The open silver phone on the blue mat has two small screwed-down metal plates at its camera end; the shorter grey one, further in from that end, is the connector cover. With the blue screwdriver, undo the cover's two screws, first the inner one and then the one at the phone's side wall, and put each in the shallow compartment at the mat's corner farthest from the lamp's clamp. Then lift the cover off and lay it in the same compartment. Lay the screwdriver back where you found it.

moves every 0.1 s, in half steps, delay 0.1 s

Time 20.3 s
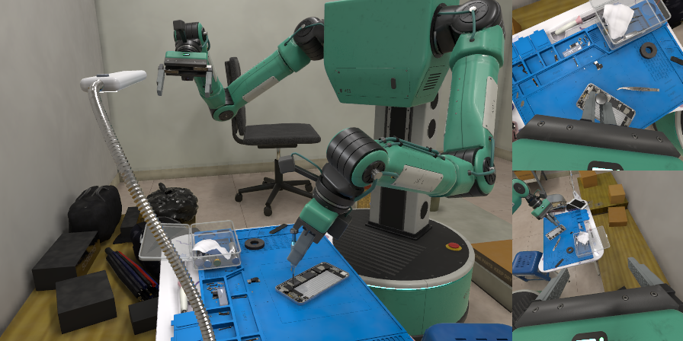C517 R453523505498567426400492495110e469544617 L514590407458589518542501591009e608565448

L502510504502456500500
L502510504502474500500
hold
hold
L500512502
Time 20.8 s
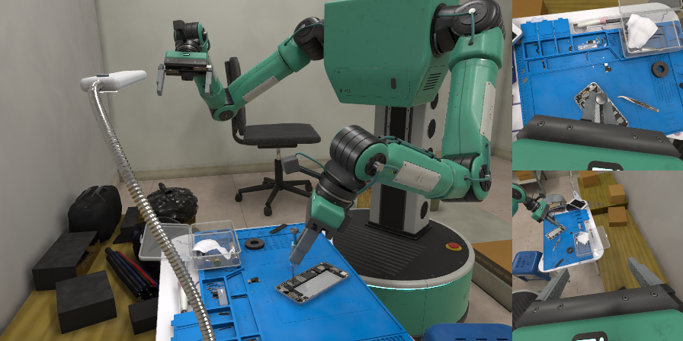C517 R453523505498567426400492495110e469544617 L514590407454589507517501599009e610570455

L500514502502498498500
L502516504502488498500
L502516504502474498500
L503516506502460498500e494522539
L503516506504450498500
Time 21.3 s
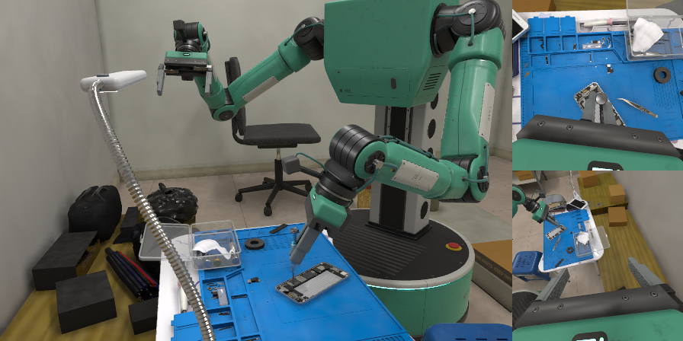C517 R453523505498567426400491495110e469544617 L514590407454589501504501600009e610571456

L503516506504454498500
L502516504504464498500
L502516504504480498500
hold
L502516502502498498500
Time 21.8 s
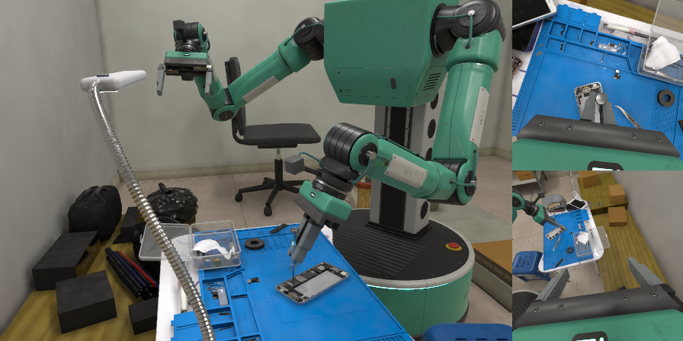C517 R453523505498567426400492495110e469544617 L514590407455589487474501597009e608575464

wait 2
L502520502
L502522502
L502522504504490498500
L502522504504476498500
L502522504504462496500
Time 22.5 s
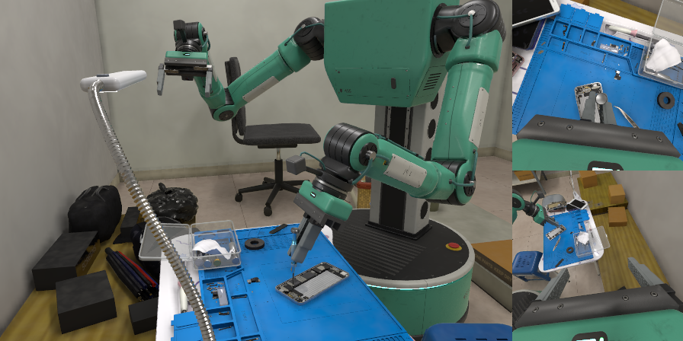C517 R453523505498567426400491495110e469544617 L514590407455588485469501595009e608575465

L502524504504456498500
L504524504504460498500
L504524504506468497500
L502524502506482497500
hold
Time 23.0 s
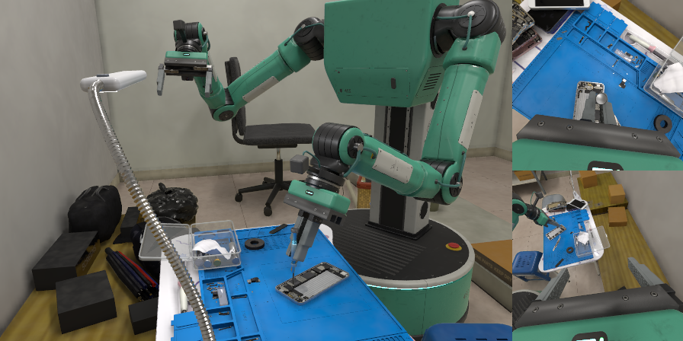C517 R453523505498567426400491495110e469544617 L514590408462588472442501581009e604577472

hold
L502512500
L500504498504498496500
L500502498504486496500
L500502500502474498500
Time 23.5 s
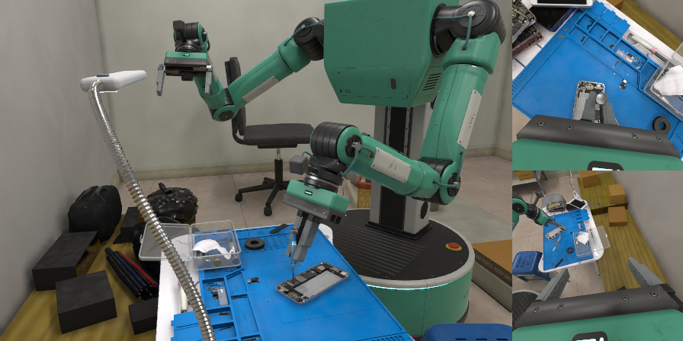C517 R453524505498567426400492495110e469544617 L513590407464589472439500579009e603577472

L502502502502460500500
L502502502502450502500
L502502502500452500500
L502502502500462500500
L502502500500478500500
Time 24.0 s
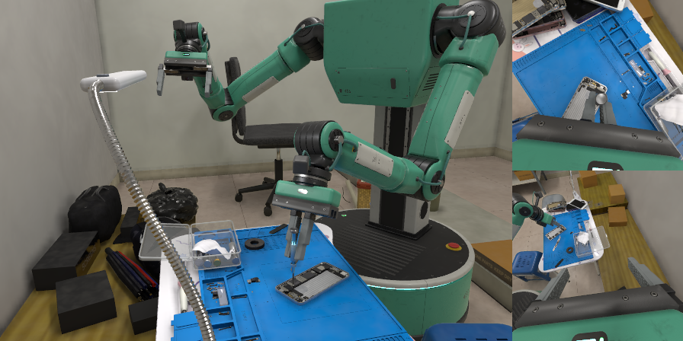C517 R453523505498567426400492495110e469544617 L513590407476589461415500552009e597576478

hold
hold
L502502500502486500500
L502502500502470500500
L500502502502452500500
